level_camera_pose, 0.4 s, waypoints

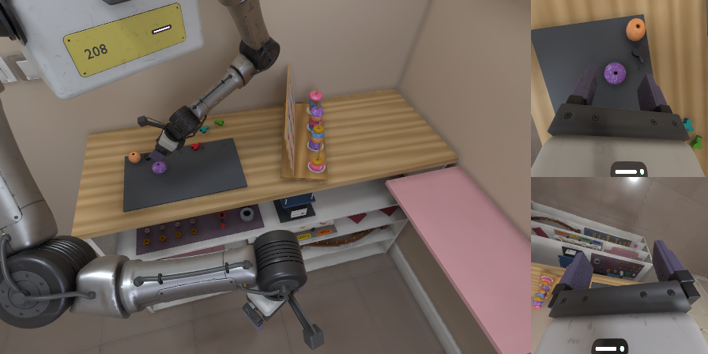R 26 598 195, 0 100 0, -73 0 -69, 94. L -356 731 744, -67 74 5, 7 0 100, 65. Base. Camera 1679, 1 76 65, 100 -1 0
R506649299500600500427500431094 L411683436433574505507500600065 B500500500

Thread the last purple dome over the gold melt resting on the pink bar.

R506650299 L404688436433574505507500600065
